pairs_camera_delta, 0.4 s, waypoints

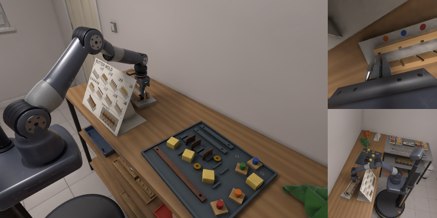R -131 -93 1169, 0 82 57, -52 -49 70, 5. Base. Camera 649, 0 -82 -57

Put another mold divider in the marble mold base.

position x=+0 y=+2 z=+1 rotation rx=-0.1 ry=+0.1 rz=+0.0 grip=+15 | base forward=+0 left=+0 turn_left=+0.0
